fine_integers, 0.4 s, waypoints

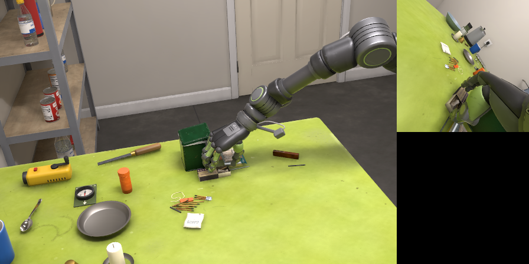R 422 -599 38, 3 -23 -97, 86 -49 15, 60, tips 16 12 113, 25 88 113, 7 88 114, -12 88 111, -28 85 96. Camera 1298 19 764, -68 -54 -50, -58 81 -9
42165,-59904,3835,25336,14528,-1258,5954,1624,1236,11316,2495,8789,11294,709,8831,11445,-1153,8805,11141,-2800,8512,9645

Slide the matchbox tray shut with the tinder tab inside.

42157,-59905,3431,25369,14523,-1244,5982,1636,1220,11314,2489,8801,11317,605,8831,11445,-1164,8852,11118,-2850,8757,9526
